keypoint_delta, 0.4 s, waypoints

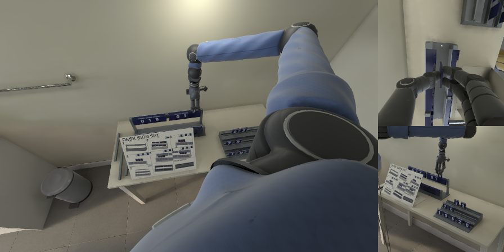R 31 721 716, 0 100 -7, 17 -7 -98, 0, tips 0 -10 176, 15 10 177, -15 9 178. Base. Head -41 52. Camera 953, 0 79 61, 100 0 0

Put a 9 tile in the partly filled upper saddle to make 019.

R490499503498500505500499497t500531481i500476487m500474487 E501500
